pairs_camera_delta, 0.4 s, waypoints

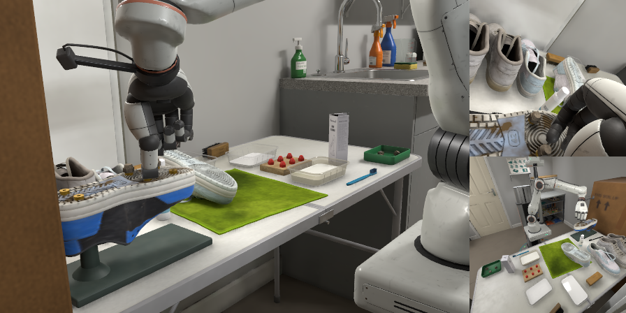R -141 31 770, 2 96 28, -17 -27 95, 9, tips 25 45 155, 25 88 156, 9 62 105, -14 57 94, -30 55 84. Base. Camera 1072, -3 -97 -24

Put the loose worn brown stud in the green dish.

position x=+0 y=+0 z=+0 rotation rx=+0.1 ry=-0.2 rz=-0.2 grip=-7 thumb thumb_x=+0 thumb_y=+5 thumb_z=+0 index index_x=+1 index_y=-5 index_z=+0 middle middle_x=+0 middle_y=+0 middle_z=+0 ring ring_x=+0 ring_y=+0 ring_z=+0 little little_x=+0 little_y=+0 little_z=+0 | base forward=+0 left=+0 turn_left=+0.0
